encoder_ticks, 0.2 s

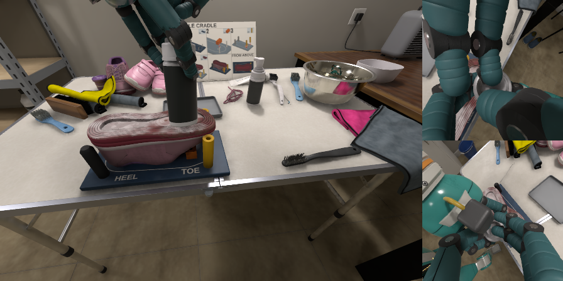R joints 108 60 -83 110 -69 47 -79, 458 10 289, 3 58 -81, 83 -47 -30, 2, tips 0 -11 145, 12 10 147, -12 5 143. L joints 63 33 -30 113 -110 97 -79, 437 7 218, 4 -47 -88, -87 -45 20, 25, tips 0 21 145, 12 -19 145, -12 -23 146. Torso joints 445. Base. Head -6 41. Camera 189 -9 293, 75 -8 -66, -10 -99 0
3278,2729,1106,3294,1258,2588,1155,2,0,-11,145,12,10,147,-12,5,143,2765,2418,1708,3333,795,3149,1146,25,0,21,145,12,-19,145,-12,-23,146,445,0,0,2048,1980,2518

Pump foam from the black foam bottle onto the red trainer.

3290,2733,1119,3292,1278,2613,1155,5,0,-12,145,12,10,146,-12,12,148,2771,2419,1714,3333,800,3151,1148,10,0,3,137,12,-7,142,-12,-7,141,446,0,0,2048,1980,2518
